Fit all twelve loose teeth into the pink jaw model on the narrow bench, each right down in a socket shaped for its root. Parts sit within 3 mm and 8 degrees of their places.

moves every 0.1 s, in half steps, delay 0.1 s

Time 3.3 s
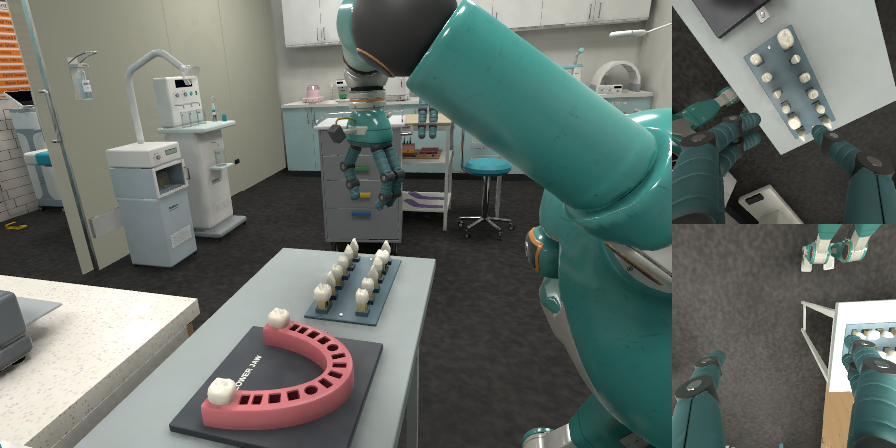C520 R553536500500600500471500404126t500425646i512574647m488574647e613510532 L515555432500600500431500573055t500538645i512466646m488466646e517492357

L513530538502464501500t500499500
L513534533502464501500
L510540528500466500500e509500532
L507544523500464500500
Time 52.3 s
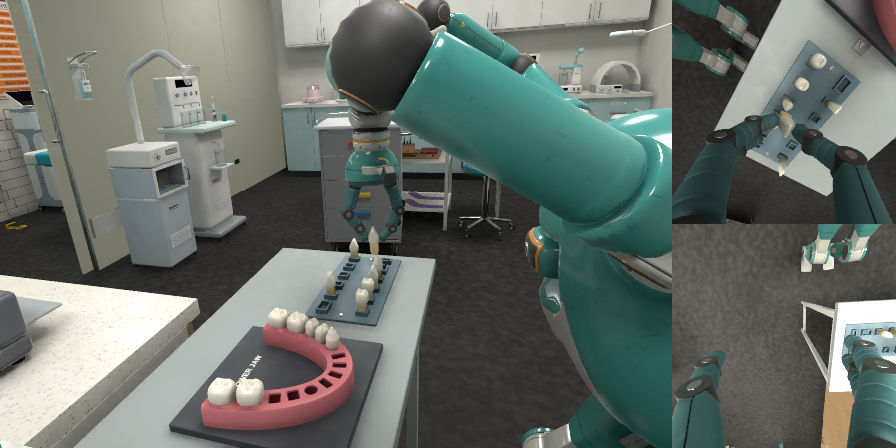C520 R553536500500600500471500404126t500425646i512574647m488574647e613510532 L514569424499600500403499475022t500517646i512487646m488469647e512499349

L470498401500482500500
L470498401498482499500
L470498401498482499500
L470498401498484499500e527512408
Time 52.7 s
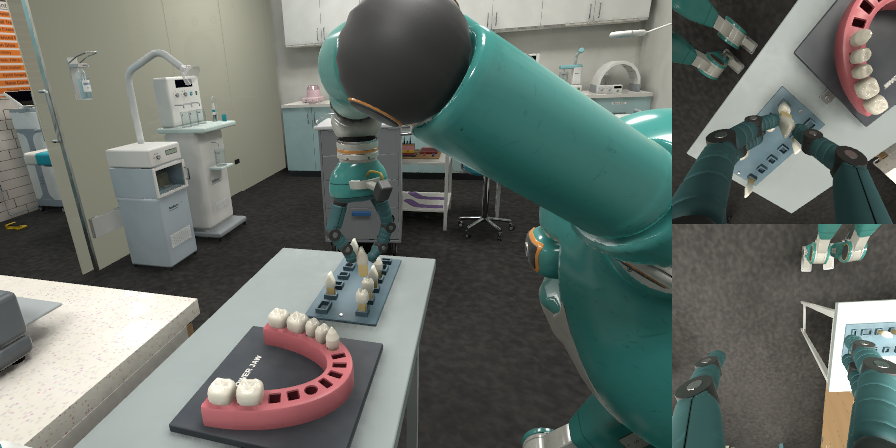C520 R553536500500600500471500404126t500425646i512574647m488574647e613510532 L507569402499600501408500462022t500517646i512487646m488469647e514500327

L470498401498484499500e532514411
L470498401498482499500e533520414
L473504406500482500500e534524425
L475514419500484500500
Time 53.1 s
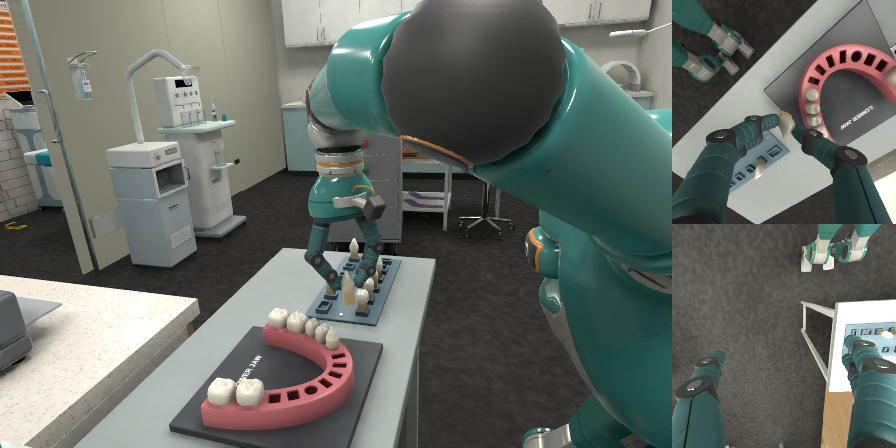C520 R553536500500600500471500404126t500425646i512574647m488574647e613510532 L500568377500600501414500448022t500517646i512487646m488469647e523505303

L484528449497490501500
L494536479497494501500
L497526497
L498510499500498500500
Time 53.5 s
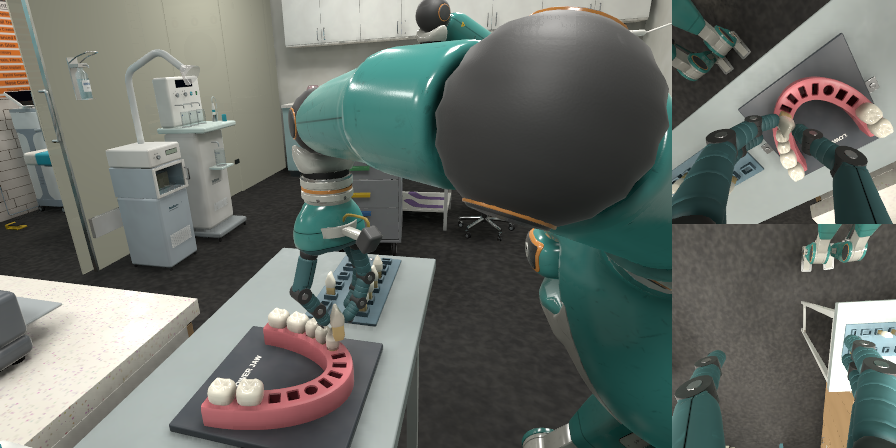C520 R553536500500600500471500404126t500425646i512574647m488574647e613510532 L497574368499600500418500443022t500517646i512487646m488469647e524509298

L500500500
hold
L500500500
L499510502498500506500
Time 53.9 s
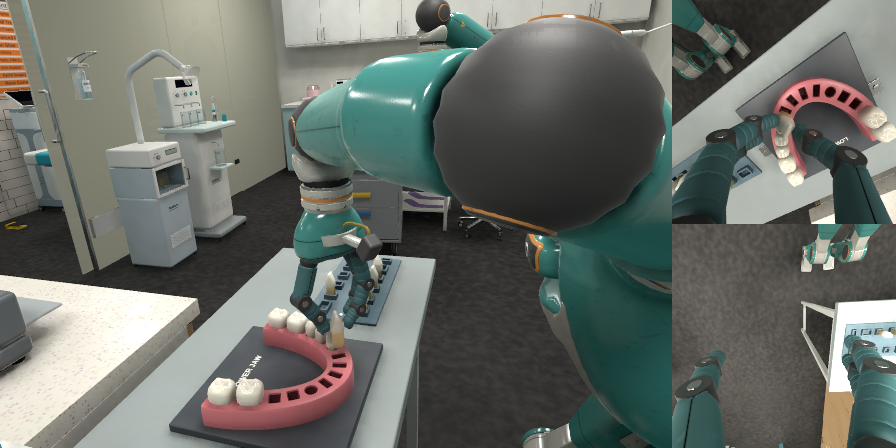C520 R553536500500600500471500404126t500425646i512574647m488574647e613510532 L497575368499600500418500442022t500517646i512487646m488469647e524509298

L501520504499500510500
L501522503
L500520500
L500522500
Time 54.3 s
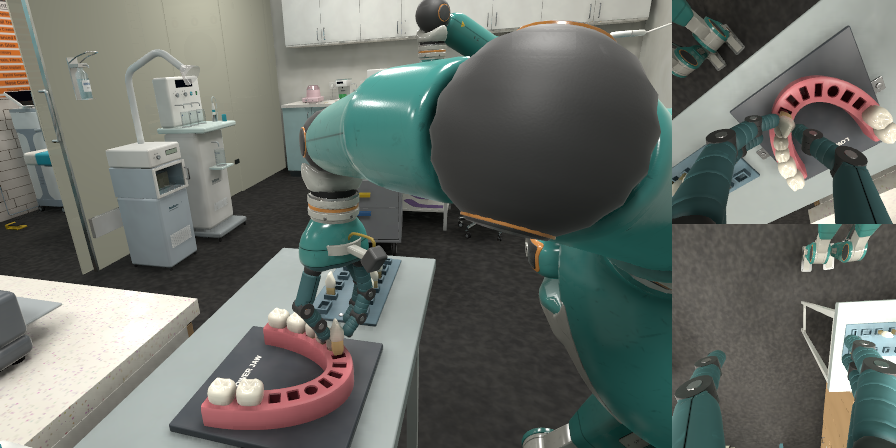C520 R553536500500600500471500404126t500425646i512574647m488574647e613510532 L497578368495600500419496442022t500517646i512487646m488469647e524509298

L502524501
L500522500
L500520500
hold
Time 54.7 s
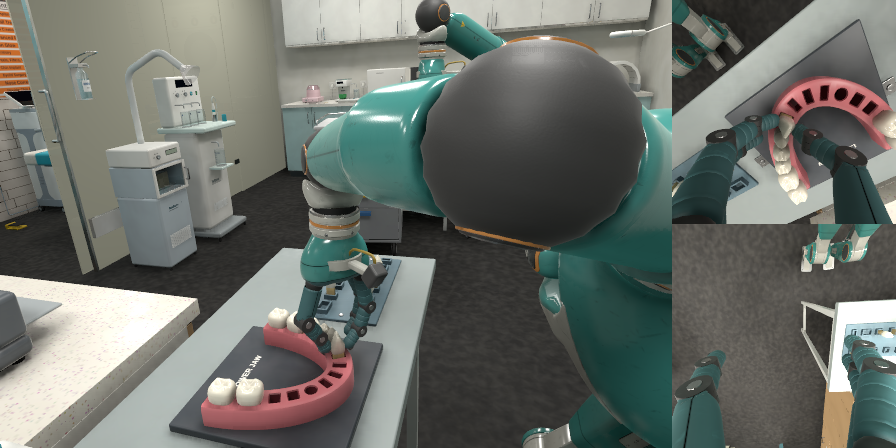C520 R553536500500600500471500404126t500425646i512574647m488574647e613510532 L497583369495600500419496442022t500517646i512487646m488469647e523511298

L500504500
hold
hold
L500500500t500500499i500502499
L500498500t500500499i500501500
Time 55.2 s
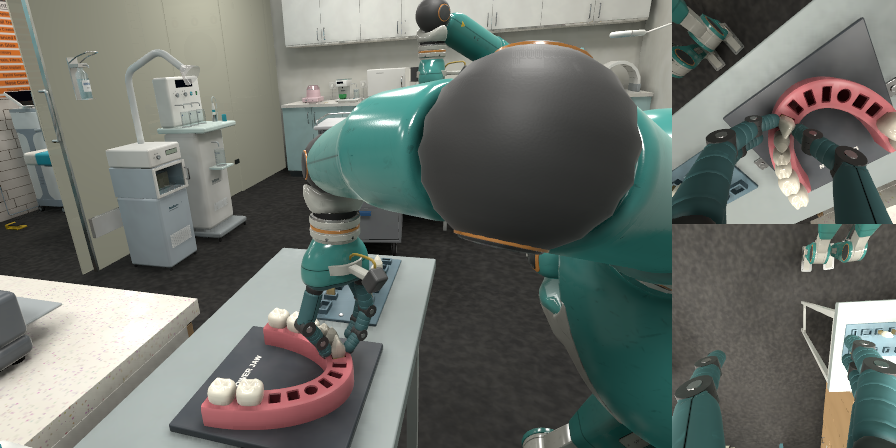C520 R553536500500600500471500404126t500425646i512574647m488574647e613510532 L497584369495600500419496442022t500517646i512487646m488469647e523511299

Lt500501500i500499500m500499500
Lt500502500i500498500m500497500
Lt500503500i500496500m500496500
Lt500504500i500495500m500495500
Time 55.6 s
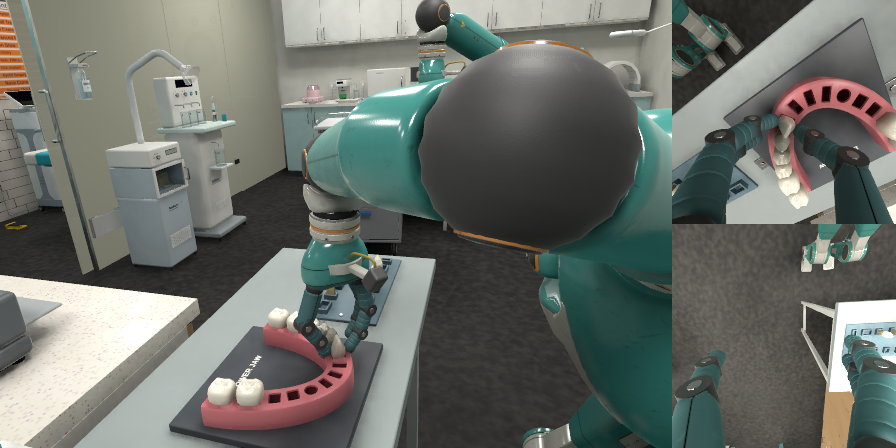C520 R553536500500600500471500404126t500425646i512574647m488574647e613510532 L497584369495600500419496442025t500519646i512486646m488468647e523511299

Lt500513500i500485500m500491500
L499482502t500508500i500489500m500496500
L501452504m500499500
L504444528500504500500m500505500e498472520
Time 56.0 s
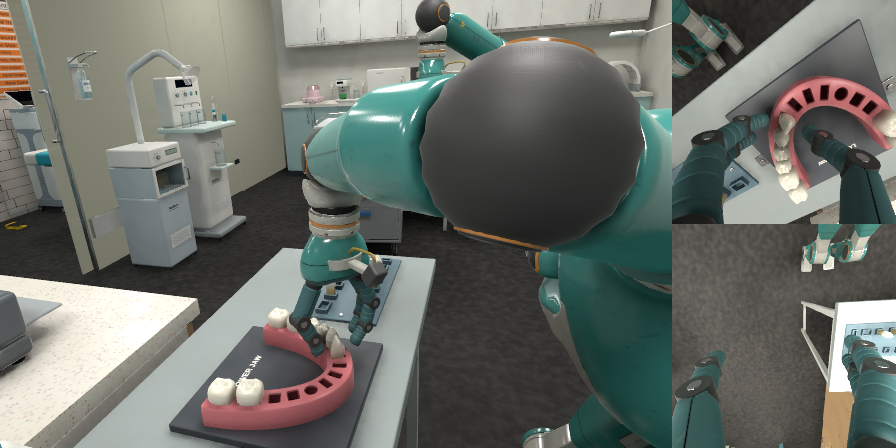C520 R553536500500600500471500404126t500425646i512574647m488574647e613510532 L497581369495600500419496442044t500529646i512474647m488461647e523511299

L508462569500514500500m500507500e476466557
L508482601500520500500t500499500m500507500e460470588
L509496612499520497500m500507500e456478600
L512500610501520498500m500506500e461484603
